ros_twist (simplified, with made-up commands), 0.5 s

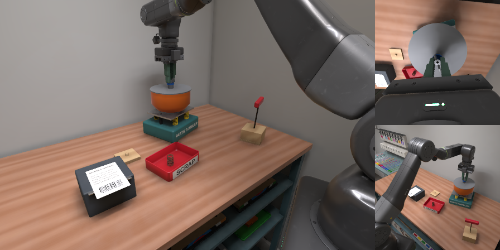R 691 -288 232, 0 0 -100, -17 -99 0, 15. Base. Camera 183 348 402, 50 -76 -42, -83 -56 0

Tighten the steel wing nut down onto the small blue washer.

twist: {linear: {x: 0.000, y: 0.000, z: 0.000}, angular: {x: 0.00, y: 0.00, z: -1.87}}
gripper: {position: 0.000}
cmd_vel: {linear: {x: 0.000, y: 0.000}, angular: {z: 0.000}}
